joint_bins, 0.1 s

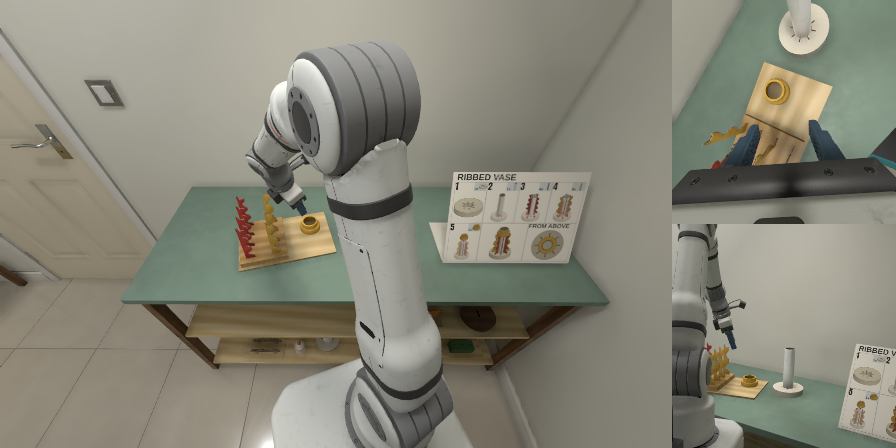R joints -13 19 111 -29 39 -77, 590 57 1016, 31 -24 -92, -90 -39 -20, 62. Torso joints 492. Camera 0 125 1525, 66 -22 -71, -31 -95 0

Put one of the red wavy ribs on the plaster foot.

120 132 121 142 137 139 144 128
